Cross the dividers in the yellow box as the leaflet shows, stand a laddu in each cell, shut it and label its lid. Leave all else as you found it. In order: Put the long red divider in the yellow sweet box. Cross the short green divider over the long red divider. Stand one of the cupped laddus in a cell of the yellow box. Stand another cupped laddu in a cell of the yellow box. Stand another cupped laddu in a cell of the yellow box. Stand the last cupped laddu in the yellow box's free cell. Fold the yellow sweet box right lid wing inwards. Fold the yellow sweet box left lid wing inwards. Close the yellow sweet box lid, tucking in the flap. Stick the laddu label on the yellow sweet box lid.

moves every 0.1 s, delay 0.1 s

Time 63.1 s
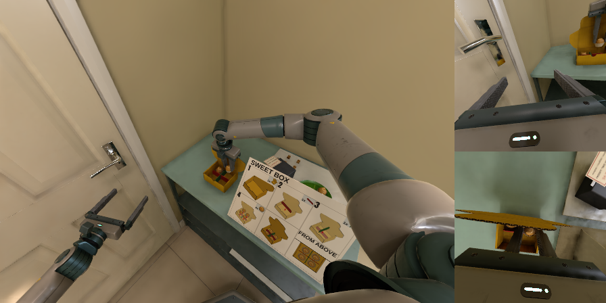C544 R502665392510599514579500438034e572575355 L398655348516518597598511482128e366628201

hold
R502499499
hold
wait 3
R501507499
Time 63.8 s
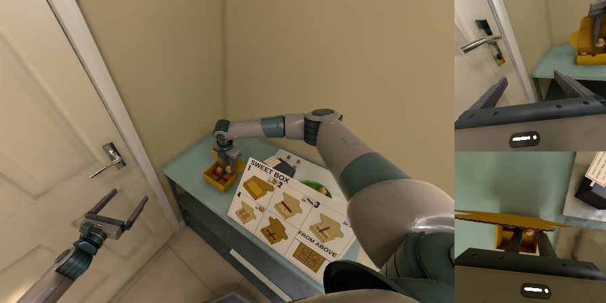C544 R503665392510599514579500438034e573575355 L398655348516518597598511482128e366628201

R501515499
R501525499
R501531499
R501532499e490516497
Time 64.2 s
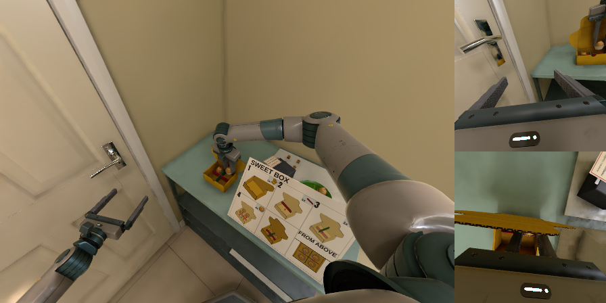C544 R503670392510599514579500438034e572577355 L398655348516518597598511482128e366628201

R501530499
R500524499
R501519498
R501511499
